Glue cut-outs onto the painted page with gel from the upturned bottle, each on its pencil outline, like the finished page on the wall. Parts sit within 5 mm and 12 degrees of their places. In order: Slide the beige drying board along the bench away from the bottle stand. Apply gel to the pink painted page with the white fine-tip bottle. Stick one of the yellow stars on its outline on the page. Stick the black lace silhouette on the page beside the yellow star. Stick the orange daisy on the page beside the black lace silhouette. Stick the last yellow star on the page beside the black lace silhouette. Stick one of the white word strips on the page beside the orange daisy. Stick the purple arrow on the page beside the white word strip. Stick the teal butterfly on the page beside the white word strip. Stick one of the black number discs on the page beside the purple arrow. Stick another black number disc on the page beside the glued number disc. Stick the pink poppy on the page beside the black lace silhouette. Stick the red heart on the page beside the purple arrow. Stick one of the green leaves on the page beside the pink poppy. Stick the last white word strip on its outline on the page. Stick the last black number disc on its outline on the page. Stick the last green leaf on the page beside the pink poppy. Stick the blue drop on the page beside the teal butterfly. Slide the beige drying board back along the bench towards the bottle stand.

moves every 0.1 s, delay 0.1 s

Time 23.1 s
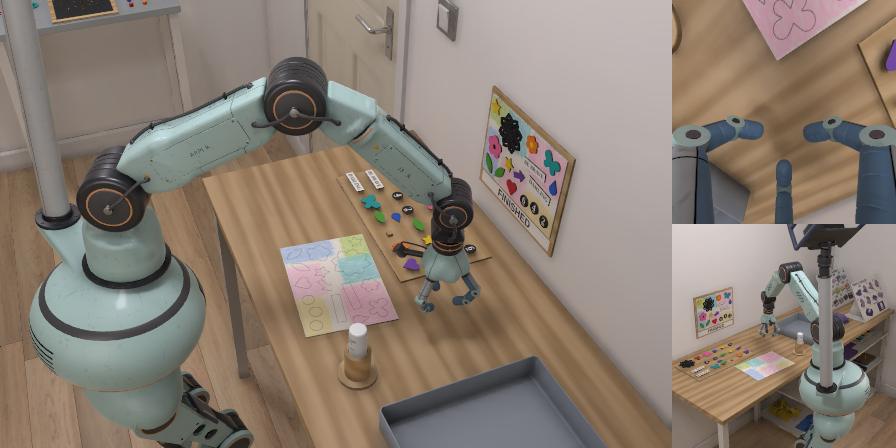C540 R541770508500600500573500568047t500468633i527516633m473516632e471654513

B471529498
B475525498
B481519498
B489511499
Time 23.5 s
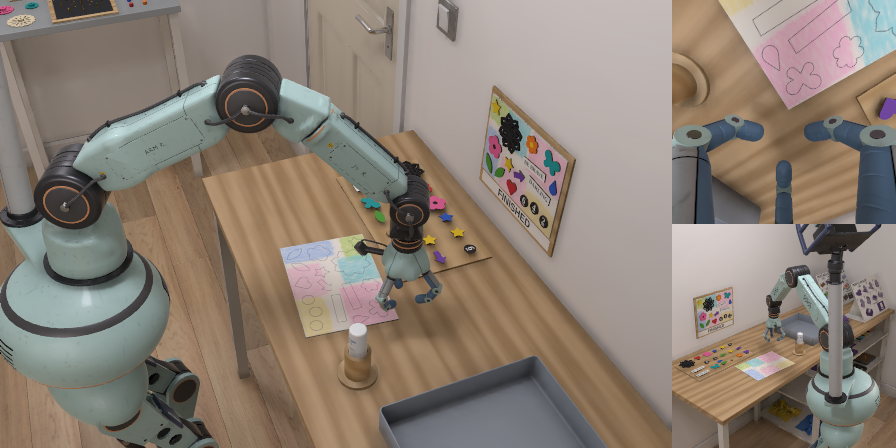C540 R524770509500600500574500568048t500468633i528516633m472516632e455654514

hold
hold
R496491497500499500500 B500500500
R487480493500498500500
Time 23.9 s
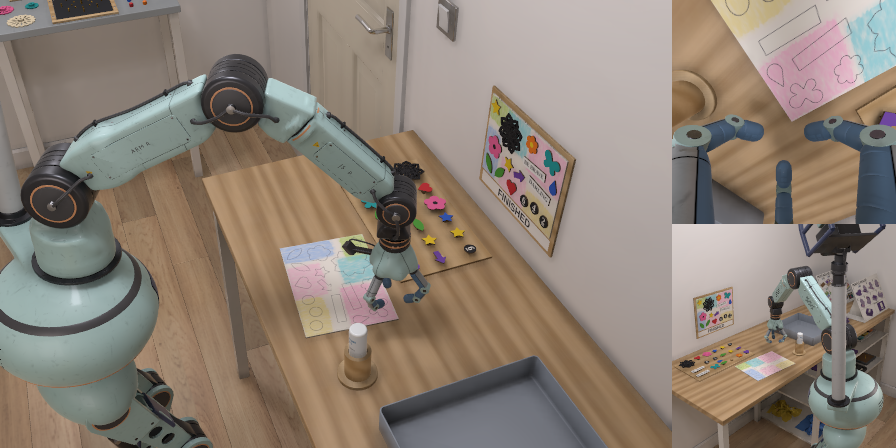C540 R522770509500600500574500568048t500468633i528516633m472516632e453652514

R477473486500497500500
R474474479500495500500
R475474473500494500500
R476474468500494501500
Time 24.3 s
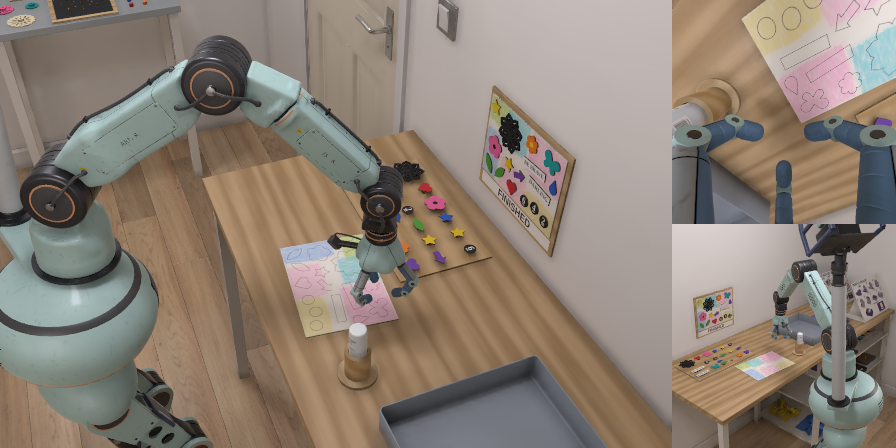C540 R512759502501600500569499572048t500468633i528516633m472516632e444640511

R480475465500493501500
R485478462499493501500
R490485460499495501500
R496493463500496500500
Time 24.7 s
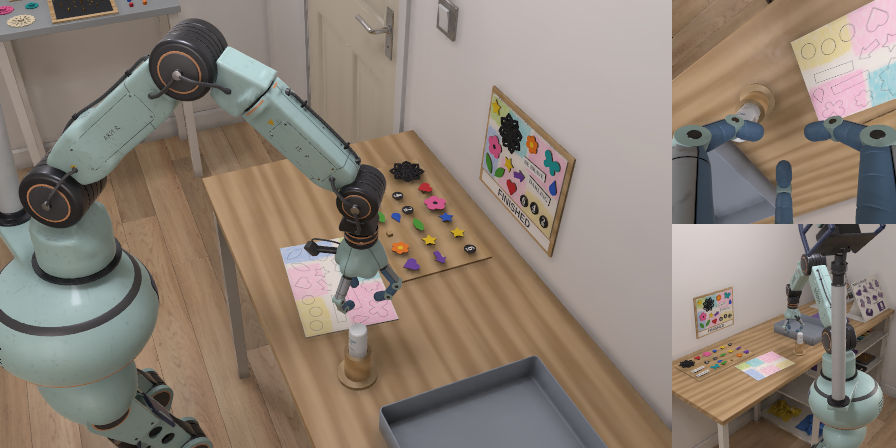C540 R504749487500600500562500578048t500468633i528516633m472516632e437633504

R499504473
R501512484
R501509493
hold
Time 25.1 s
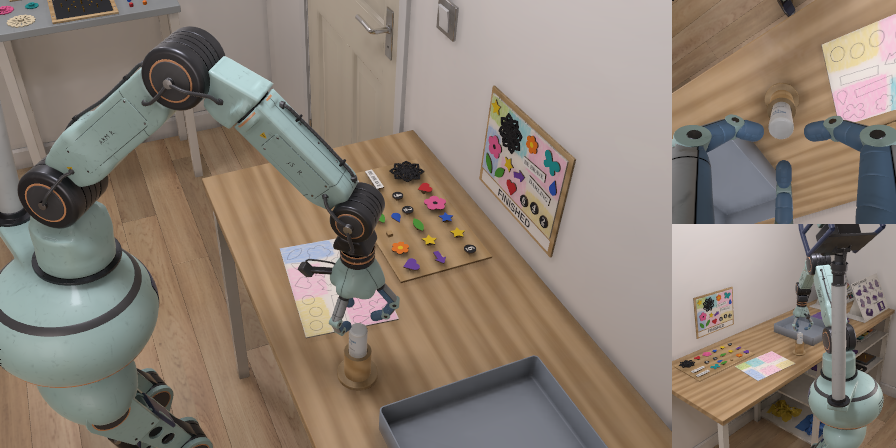C540 R503751476500600501560499580048t500468633i528516633m472516632e438636499

R500500500
hold
R500502500500499500500
R500509500
R500517500
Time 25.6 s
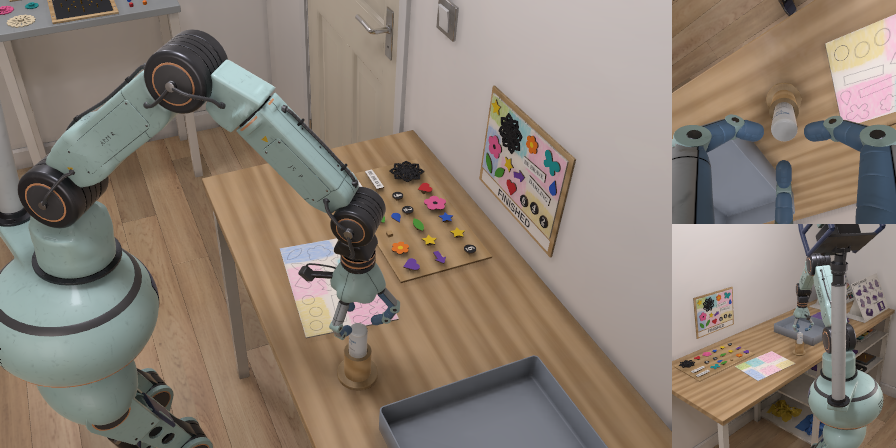C540 R503752476500600500559500580048t500468633i528516633m472516632e439636499

R500521501
R499522501
R500519500
R500515500
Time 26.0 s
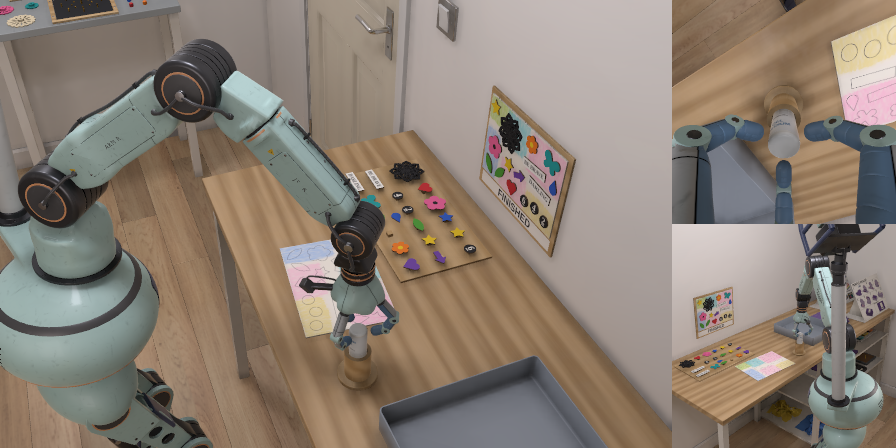C540 R503761476500600500559500580048t500468633i528516633m472516632e443641498

R500509500
R499505500
hold
R500500500
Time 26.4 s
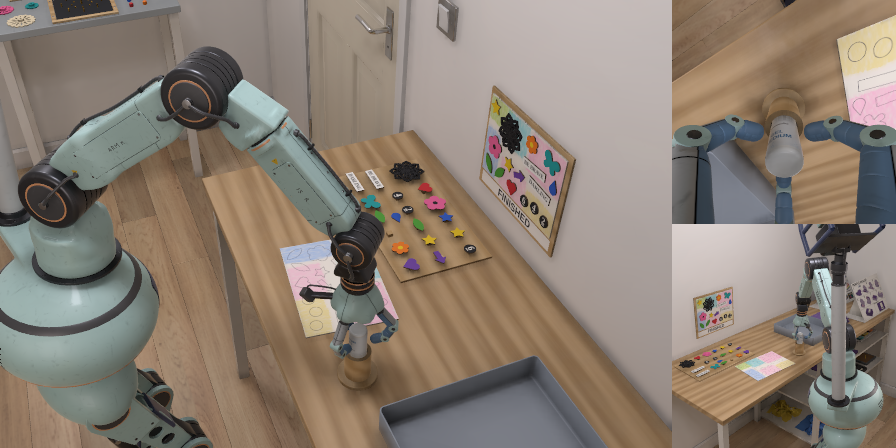C540 R503764476500600500559500581048t500468633i528516633m472516632e444642498

Rt500505500i495497500m505497500
Rt500511500i489494500m510494500
Rm510494500
Rt500505500i495497500m505497500
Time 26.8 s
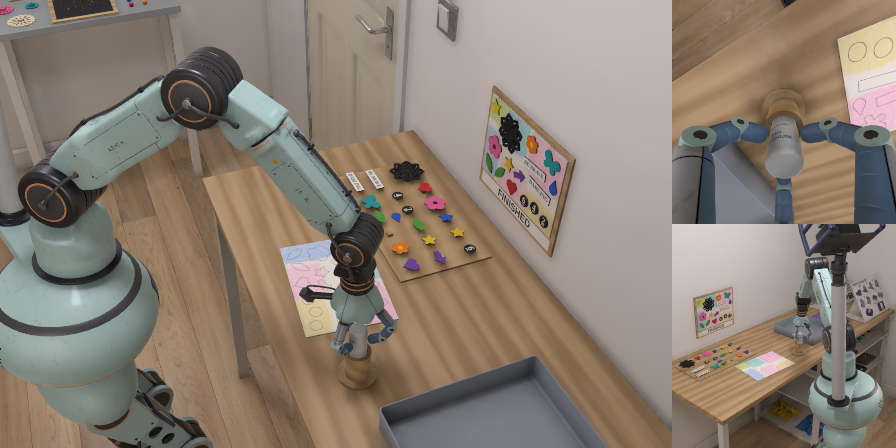C540 R503764476500600500559500581031t500477633i520512633m479512633e444642498

Rt500501499i498499498m502499498
Rt500501498i498499497m502499497
R500500500
R500495500
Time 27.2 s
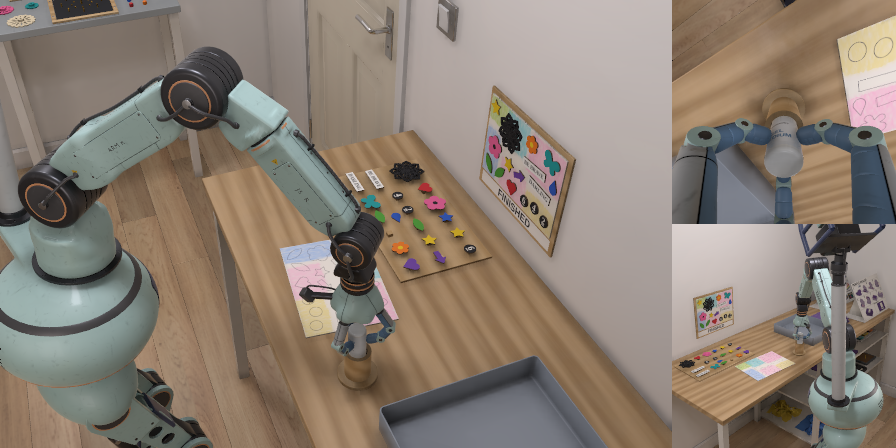C540 R503764476500600500559500581031t500477632i520511632m479512632e444642498

R500489500m502499499
R500481500
R500474500
R500471500
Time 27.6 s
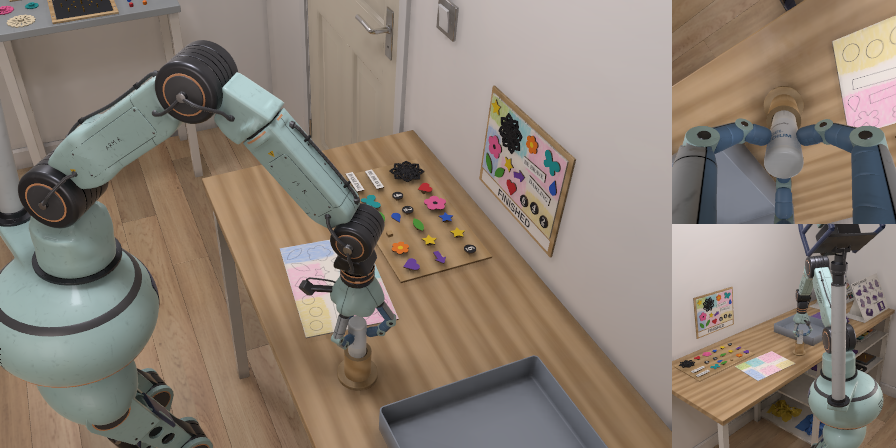C540 R503756476500600500559500581031t500477632i520511632m479512632e440638499

R500472500
R500478500
R500484500
R500492500
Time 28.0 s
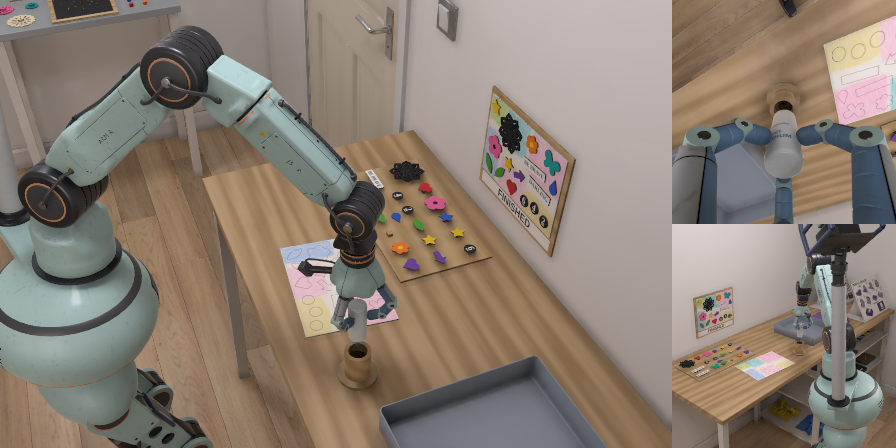C540 R503747476500600500559500580031t500477632i520511632m479512632e436634500

hold
hold
R495492508500498500500
R488486517500496500500
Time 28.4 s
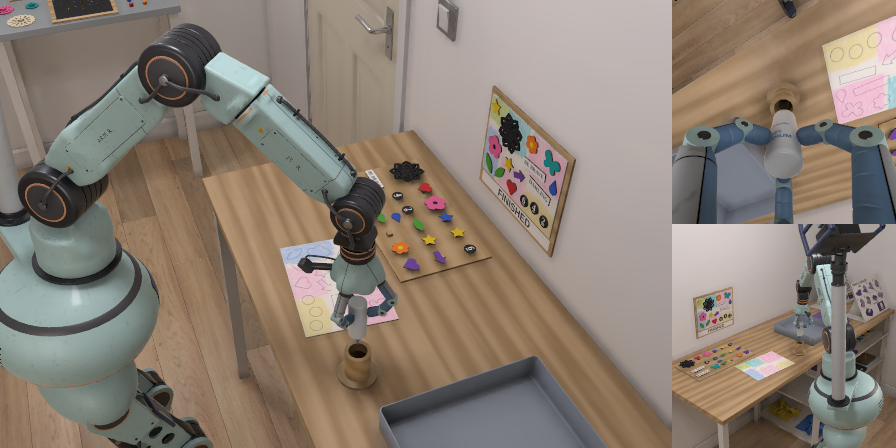C540 R502745477500600500558500581031t500477632i520511632m479512632e435632501

R480496529500494500500
R475511537500491501500
R474521539500490501500
R474525539500489500500
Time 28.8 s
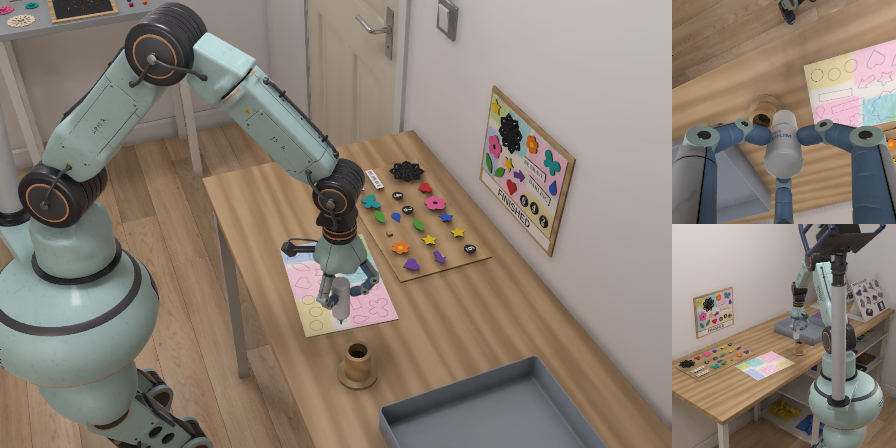C540 R493748492500600500548500588031t500477632i520511632m479512632e430627508

R475527536500490500500
R478527532500492500500
R485525522500495500500
R491522513
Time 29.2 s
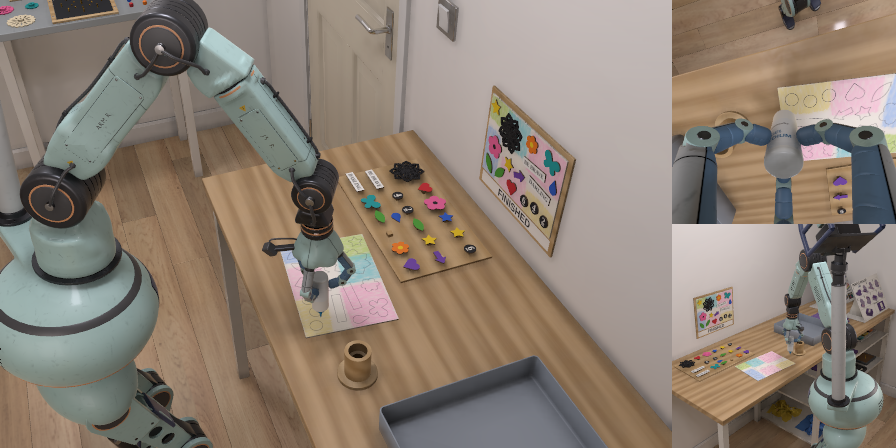C540 R484759505500600499537500593031t500477632i520511632m479512632e432628514

R496513505
hold
R500499500
hold
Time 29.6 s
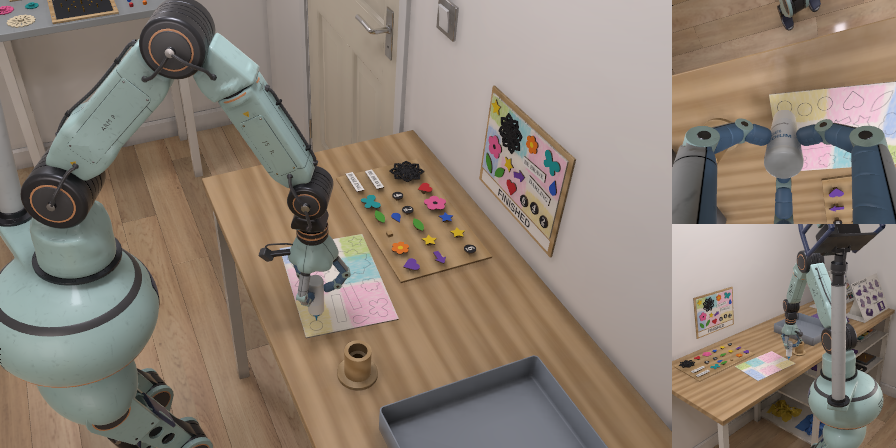C540 R483763507500600500537500593031t500477632i520511632m479512632e433629515

R500500500
R501503500500499500500
R501506500
R500507500
R500507500
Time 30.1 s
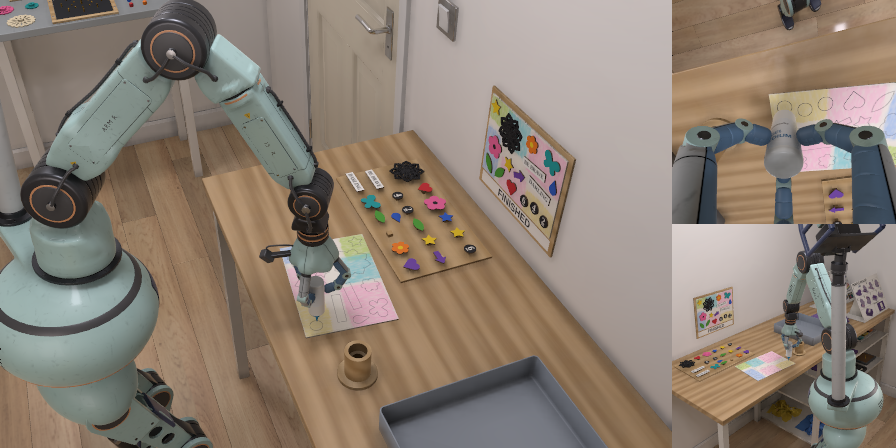C540 R483764507500600500536500593031t500477632i520511632m479512632e435631514

R500506500
R500503501
R500497504
R499492509i499499500
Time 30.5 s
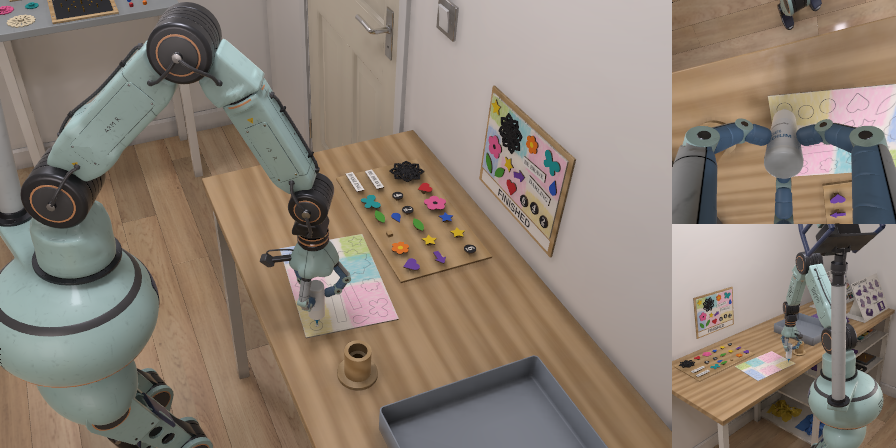C540 R483766507500600500536500593031t500477632i520511632m479512632e435631515

R499492520
R498497528
R499503520
R500507507i498499499
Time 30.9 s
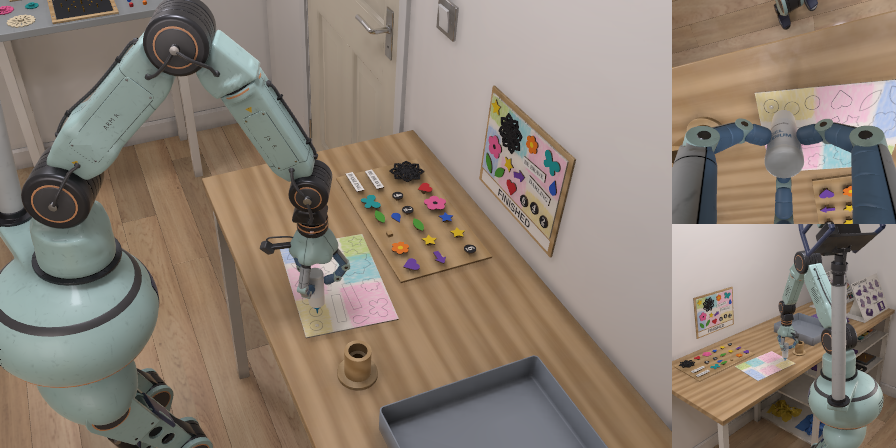C540 R482764516500600499536500593031t500477632i520511632m479512632e434630520

R500507500
R500503500
R498496504
R496492509
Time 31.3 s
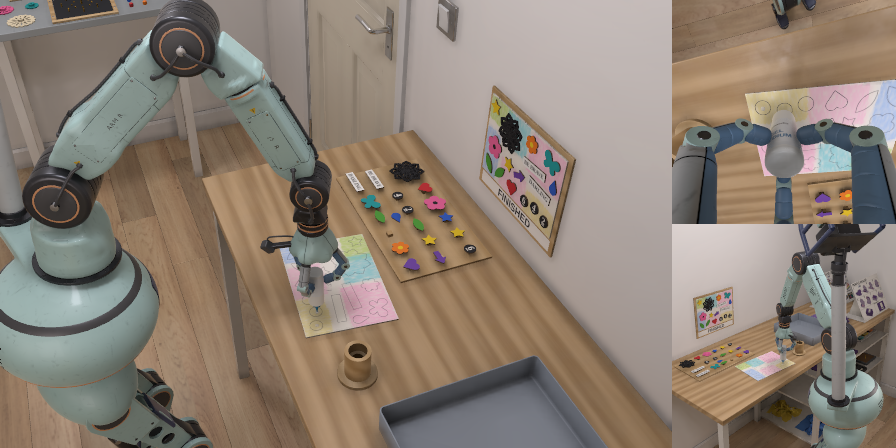C540 R483766517500600500536500593031t500477632i520511632m479512632e435631520

R491493518
R487497525
R490502518
R496507506
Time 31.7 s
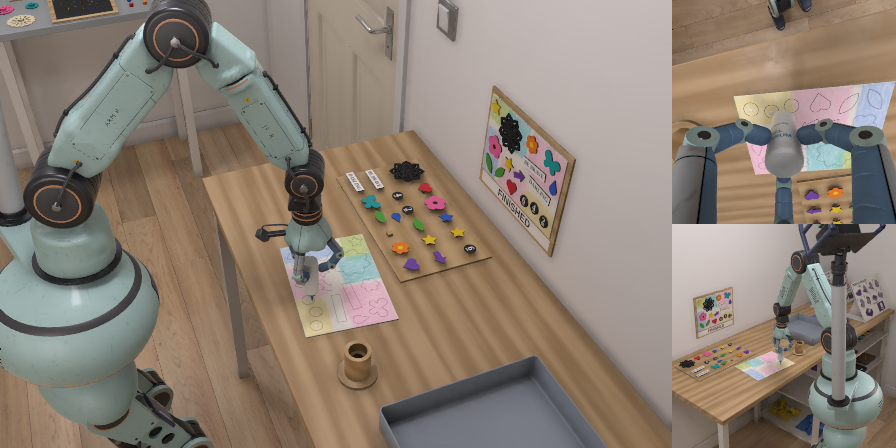C540 R479764525500600499536500593031t500477632i520511632m479512632e432629524

R500507500
R501503500
R499497503
R497492510
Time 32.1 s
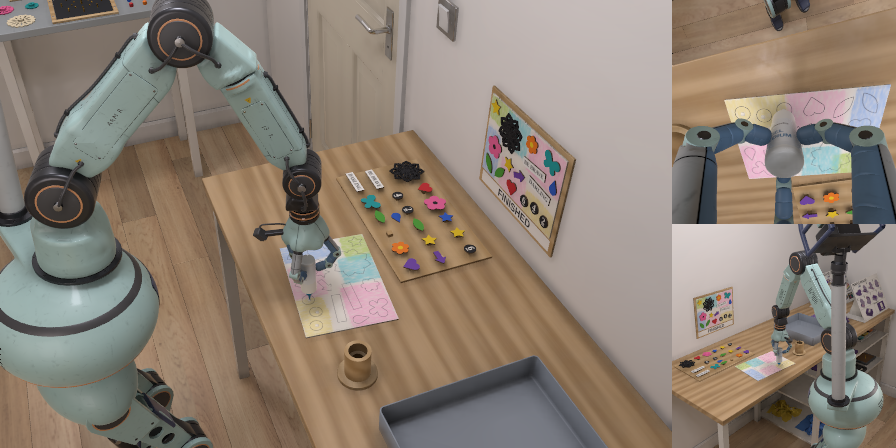C540 R478766526500600500536500593031t500477632i520511632m479512632e433629525

R493493526
R489497538
R492503528
R497506510i497500498
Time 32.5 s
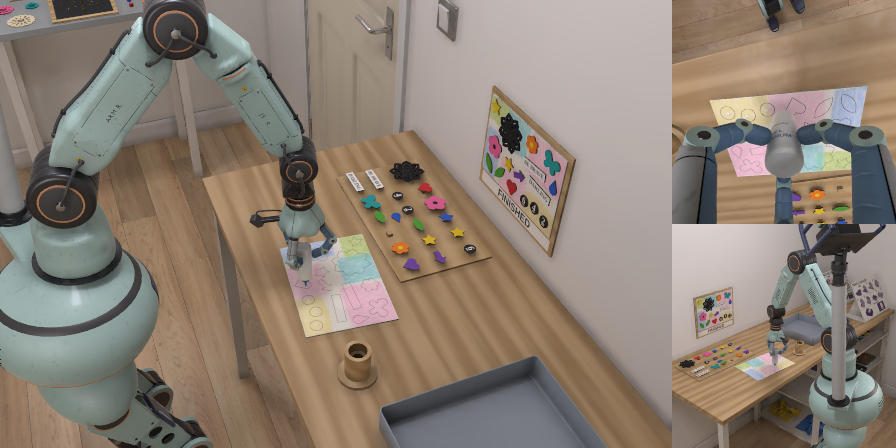C540 R475764537500600499536501593031t500477632i520511632m479512632e430628531

R500507500
hold
R500497504501500500500i498499499
R499492511
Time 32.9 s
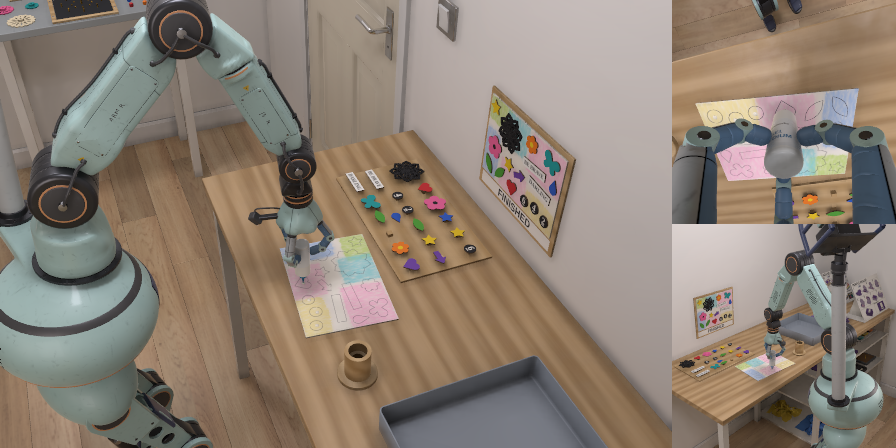C540 R475766538500600500536500593031t500477632i520512632m479512632e431629531

R496493527
R494497539
R496503529
R499507510
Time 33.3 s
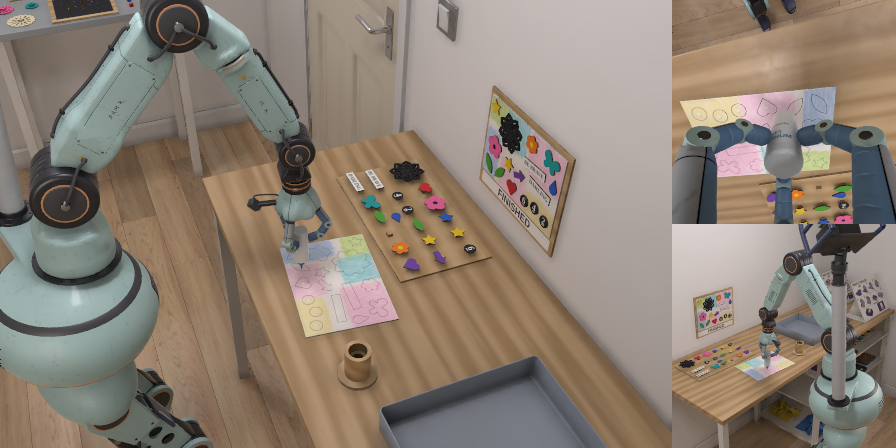C540 R474764548500600500536500593031t500477632i520512632m479512632e429629536

R500506500
R500503500
R499497504
R497492509
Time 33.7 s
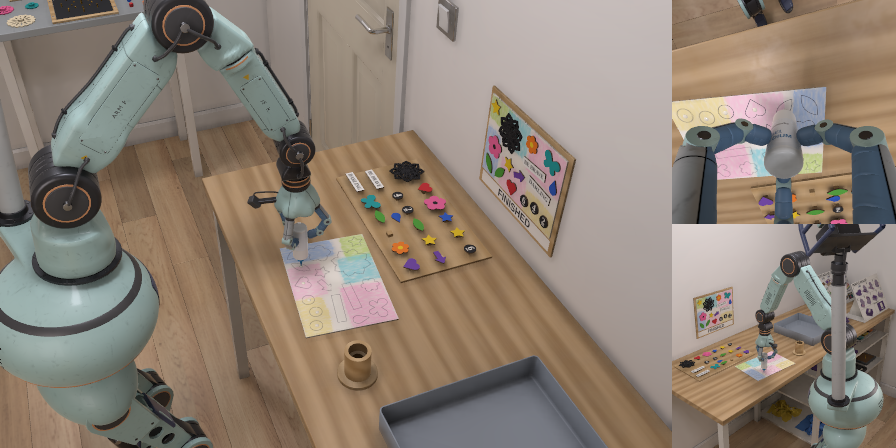C540 R473766551500600500536500593031t500477632i520512632m479512632e429630538

R492492522
R488497532i499499500
R491503524
R497507508
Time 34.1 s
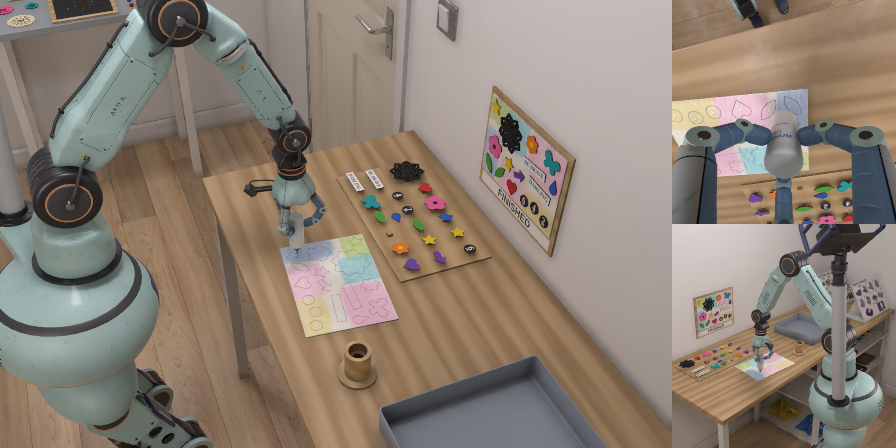C540 R470764561501600500536500593031t500477632i520512632m479512632e427629542

R500507500i498499499
R501503499
R504497500
R508492500
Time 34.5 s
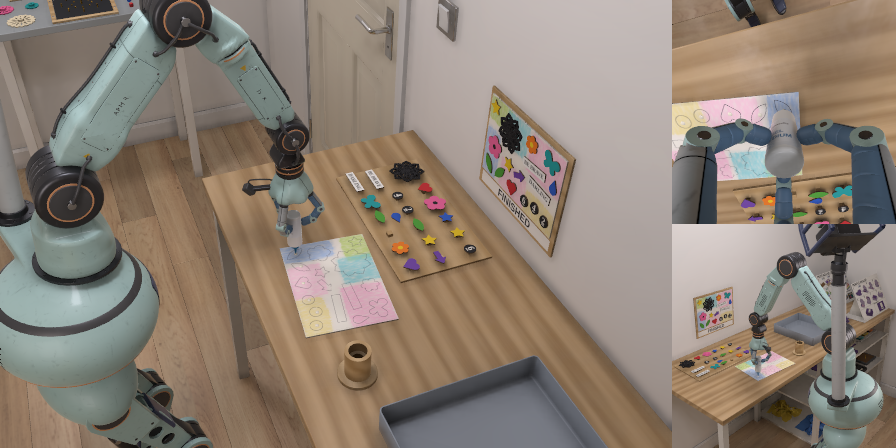C540 R470766562500600500536500593031t500477632i520512632m479512632e428630543

R517493501
R524496501
R527499501
R525500501
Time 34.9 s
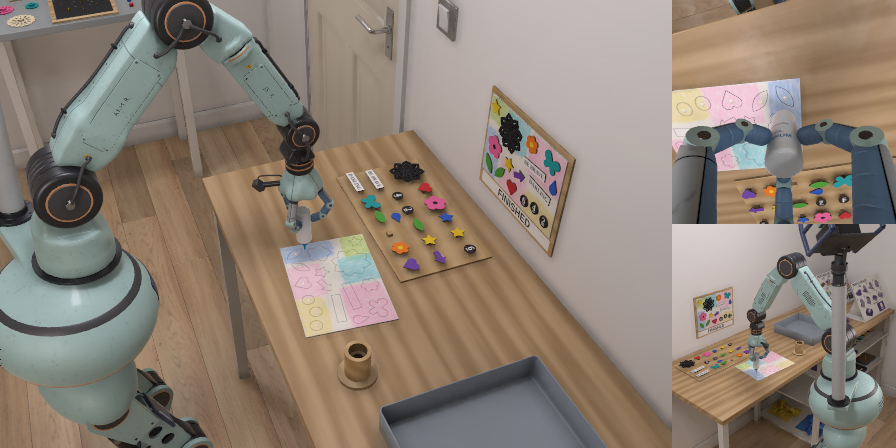C540 R478764562500600500536500593031t500477632i520512632m479512632e431633542

R516500501
R505500500
Rm502500499
hold
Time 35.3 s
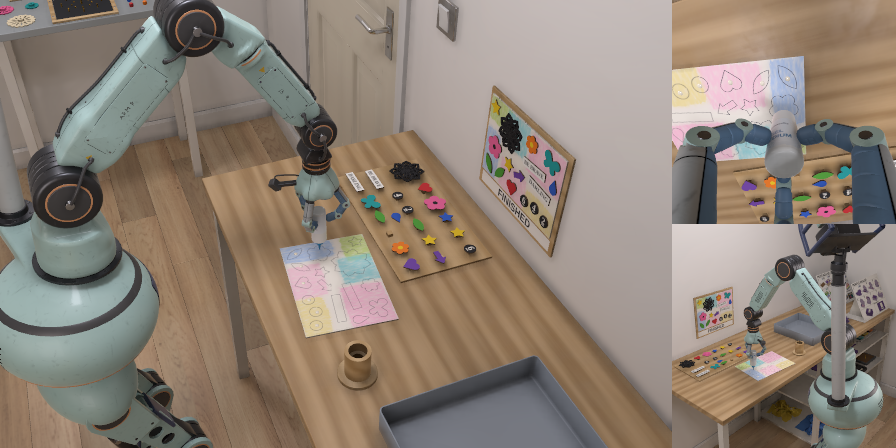C540 R484764562500600500536500593031t500477632i520512632m479512632e433634542

R500500500
R500503500m502499499
R500507499
R500507499
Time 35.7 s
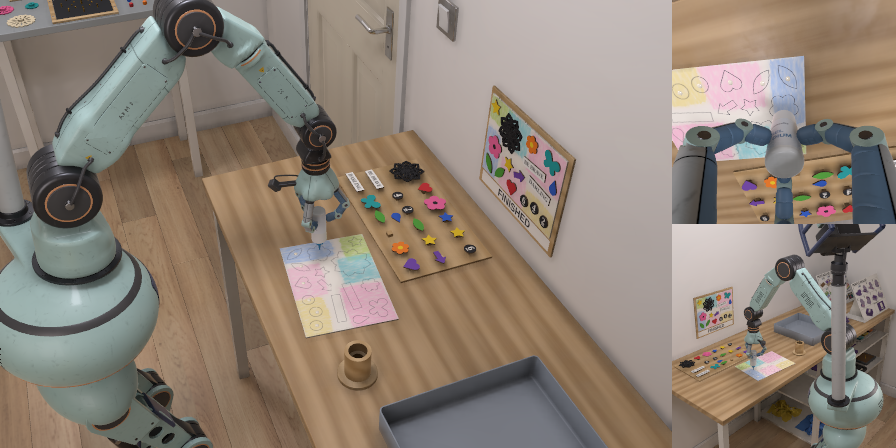C540 R484765562500600500536500593031t500477632i520512632m480512632e433635542

hold
R503497501500501500500
R509492504
R524493512
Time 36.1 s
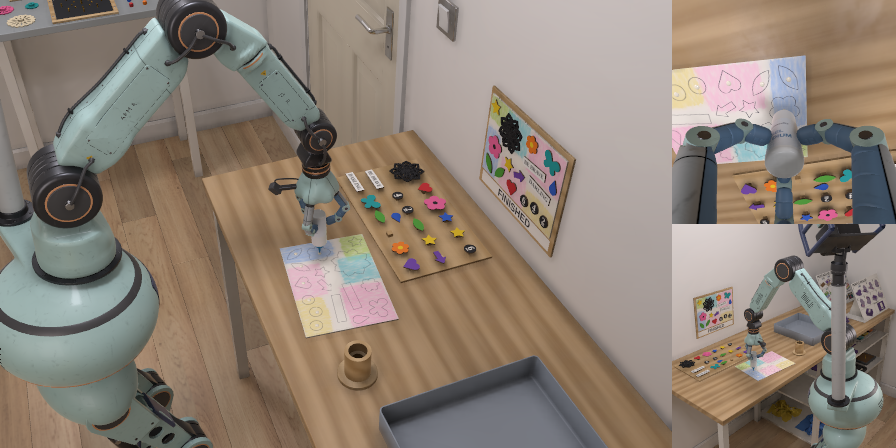C540 R485765562500600500537500593031t500477632i520512632m480512632e434635542

R538497518
R545499522
R542500520
R525504512
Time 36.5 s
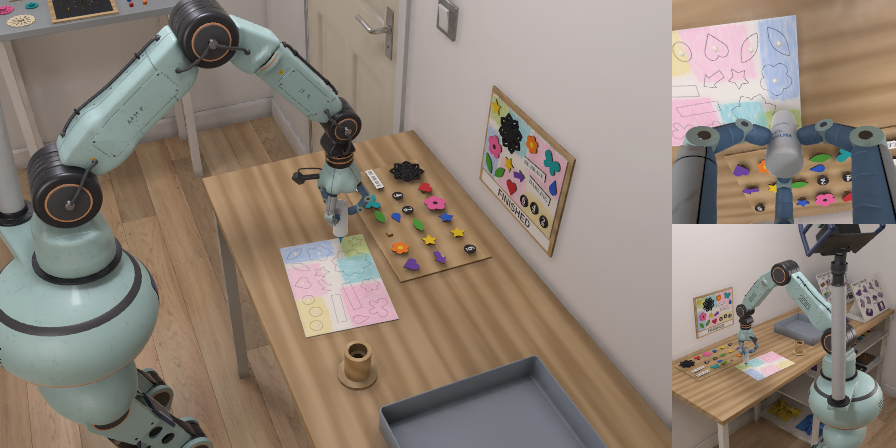C540 R501764570500600500537500593031t500477632i520512632m480512632e441645546

R509507504
R500506501
R499503499
R498497496
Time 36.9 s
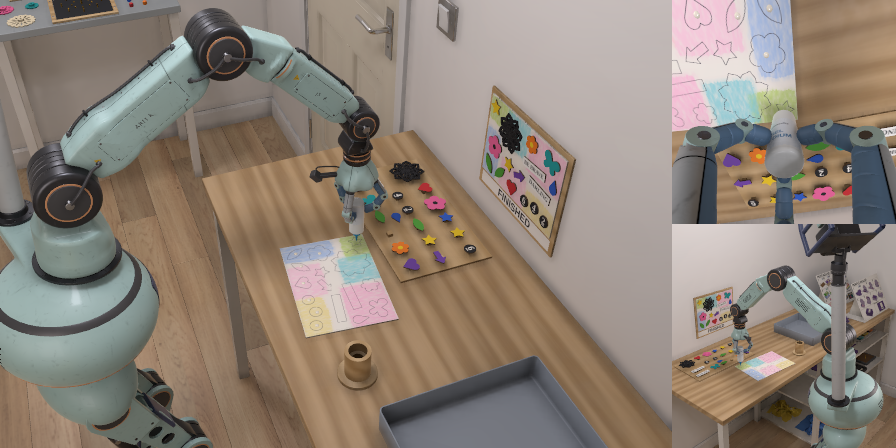C540 R505766572500600500537500593031t500477632i520512632m480512632e443648546

R497492492
R493493483
R489497475
R488498472
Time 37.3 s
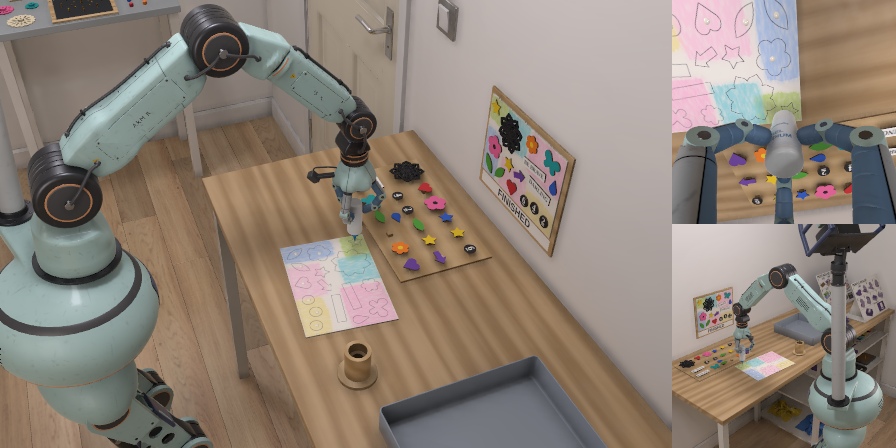C540 R503764566500600500537500593031t500477632i520512632m480512632e441644543

R488500473m501498500
R493504483
R497507494
R500506500t500503499i496499499m503498499
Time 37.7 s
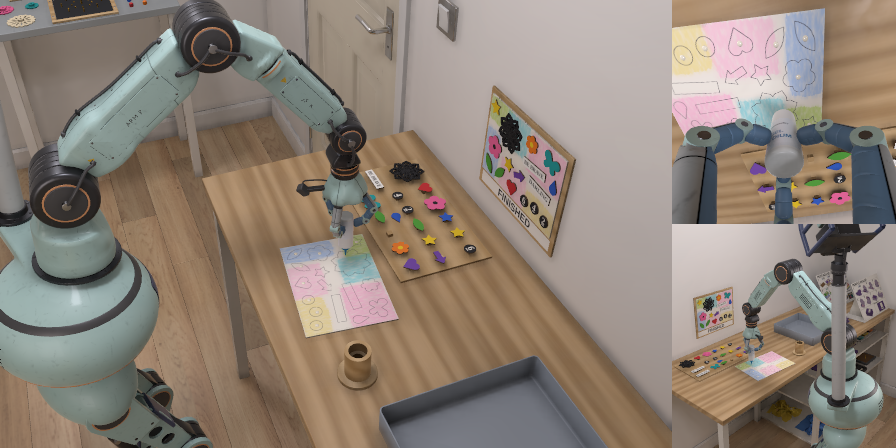C540 R499765557500600500537499593031t500477632i520512632m479511632e440641539

R501503501
R503497500i497499499
R507492498m504499498
R517493495
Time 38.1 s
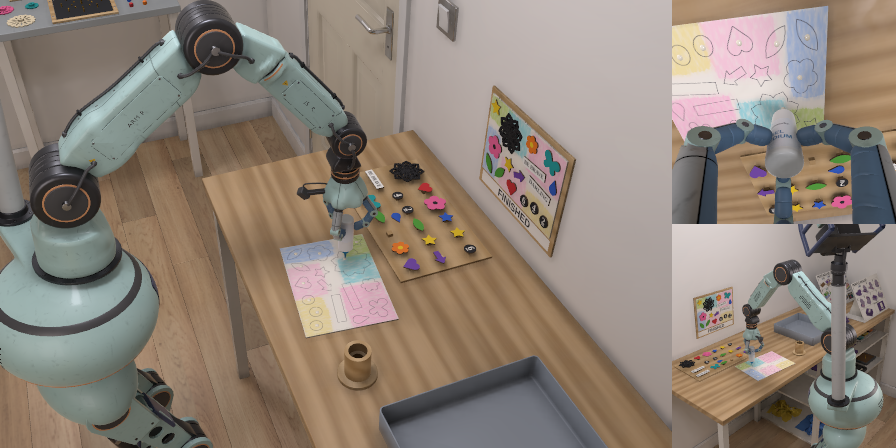C540 R500765557500600500537500593030t500478632i519512632m479511633e441641539

R523498494
R517504496
R506506498
R500506500
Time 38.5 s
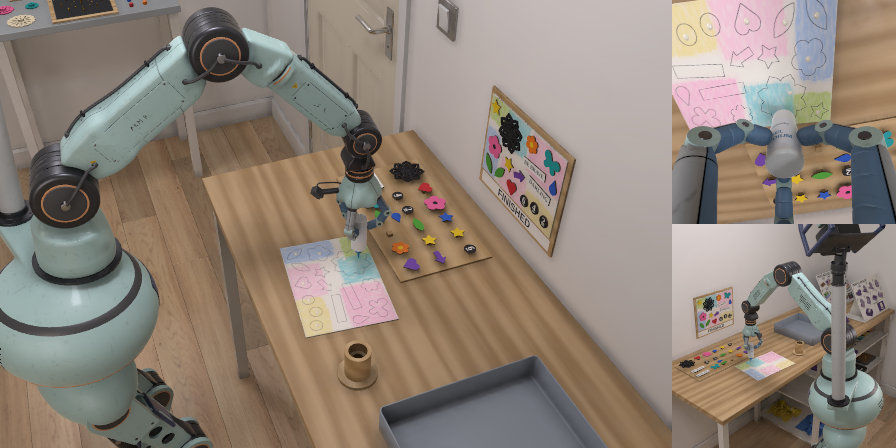C540 R507765555500600500537500593030t500478632i519512632m479512632e444645538

R499503500
R498497498
R495492494
R488492488
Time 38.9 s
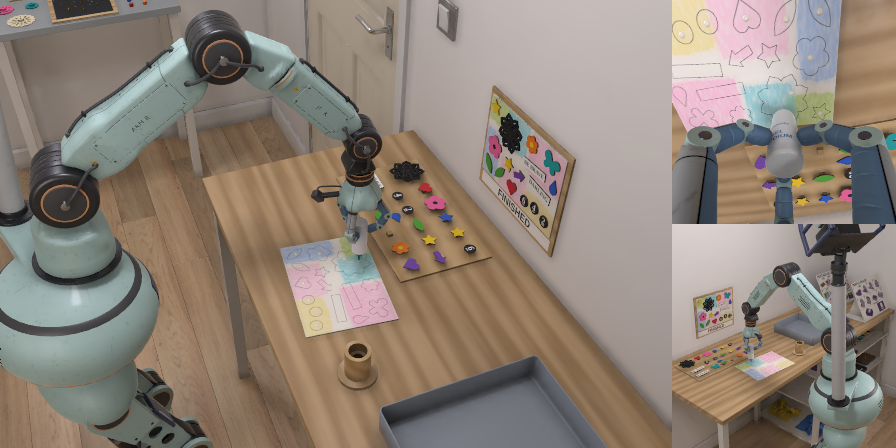C540 R506765555500600500537500593030t500478632i519512632m479512632e443644537

R483497483
R488503488
R495507496
R500506500
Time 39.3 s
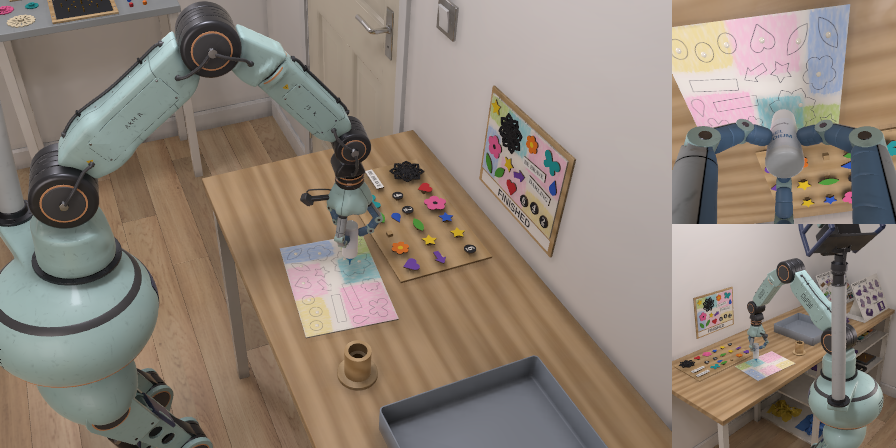C540 R501765549500600500537500593030t500478632i519512632m479512632e441641535

R500503500
R496497499
R491492498
R482493496
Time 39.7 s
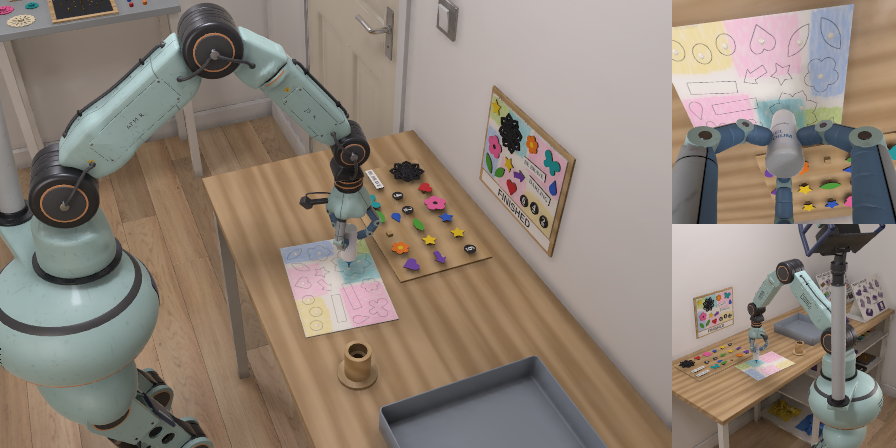C540 R500765549500600500537500593030t500478632i519512632m479512632e440640535

R474496494
R470499493
R471500493
R482504496
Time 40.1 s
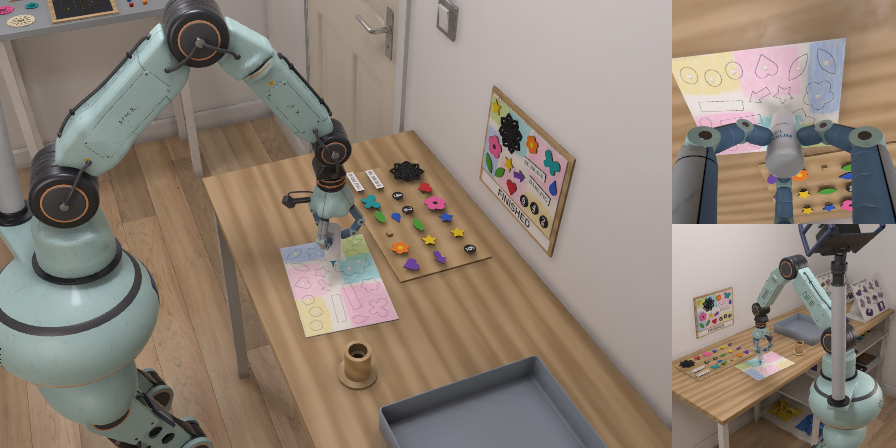C540 R488764547501600500537499593030t500478632i520512632m479512632e434633534

R494507499
R500507500
hold
R502496496
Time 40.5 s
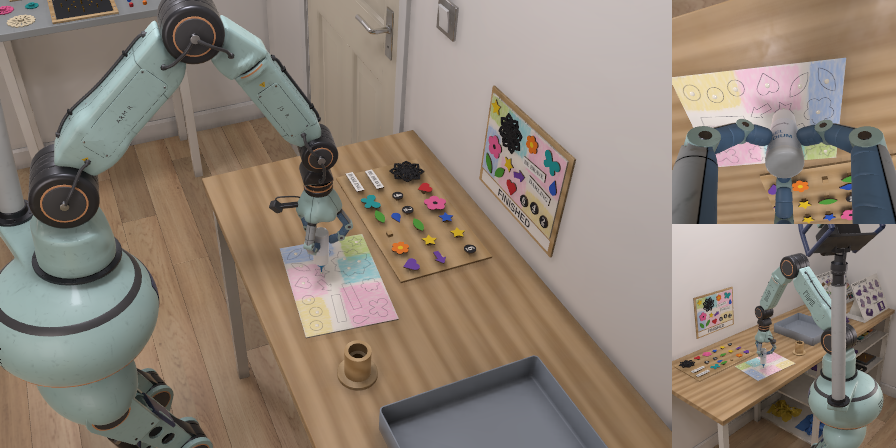C540 R485766546500600500537500593030t500478632i520512632m479512632e435634535

R503492490
R507493475
R509497464
R507499474
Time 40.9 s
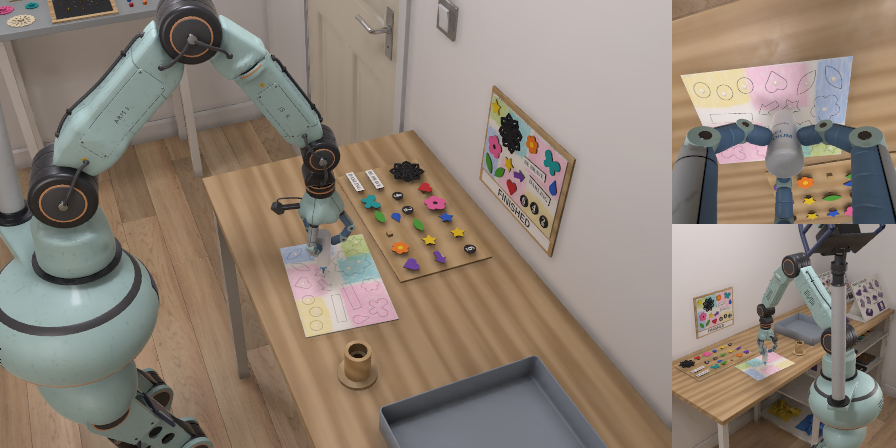C540 R487764539500600500537500593030t500478632i520512632m479512632e435633529

Rt500501500i497497498
hold
R500500501
hold
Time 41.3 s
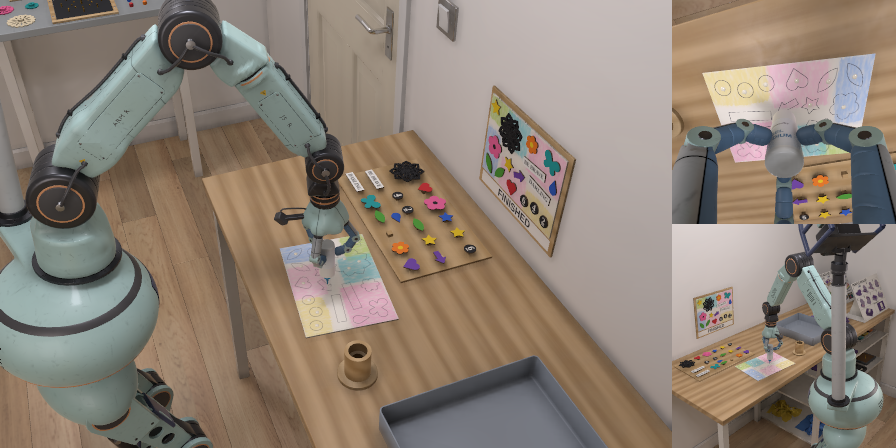C540 R488764535500600500537500593030t500477633i520511632m480512632e436633528

R500504500
R500508501
R500507501500499500500
R501503500
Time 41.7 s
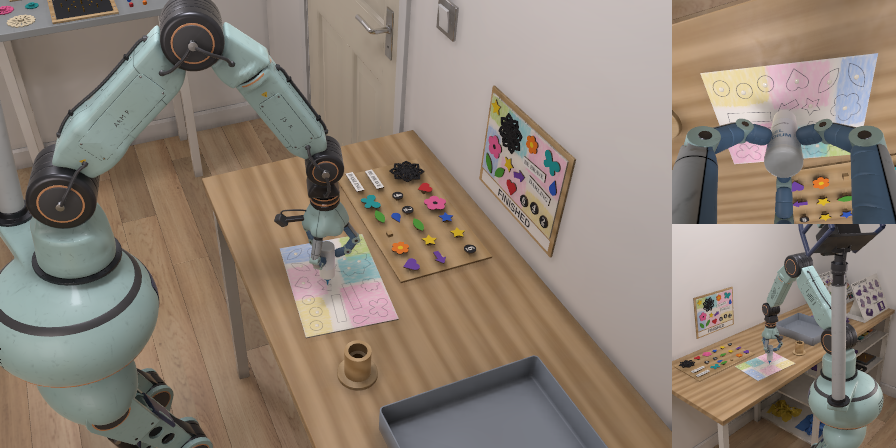C540 R488766535500600500537500593030t500477633i520511632m480512632e437634529

R503497499
R509492498
R524493497t500502499i497499499
R536497496
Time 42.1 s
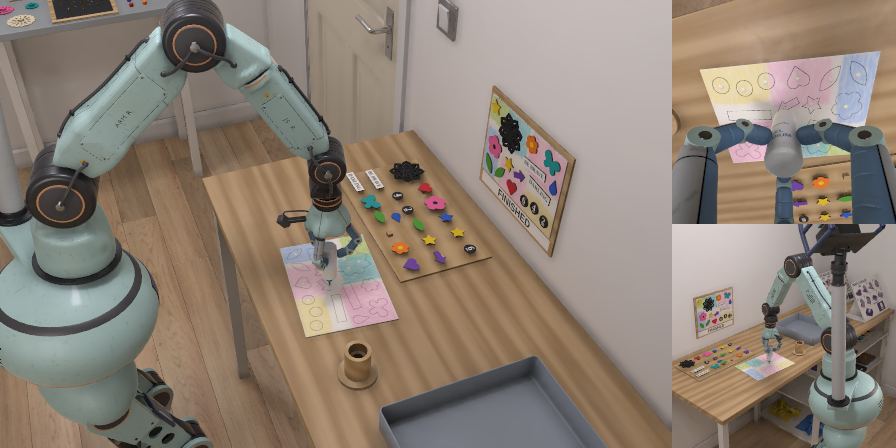C540 R492764534500600500536500593030t500477633i520511632m480512632e438635528

R526503497
R510507499
R500506500
R500503500
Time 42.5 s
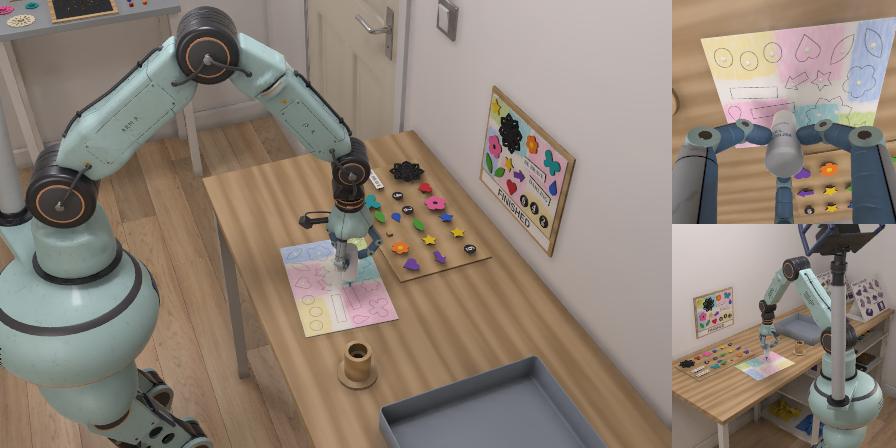C540 R500766533500600500536500593030t500477633i520511633m480512632e442640527

R504497501
R510492503
R524493508
R534497511
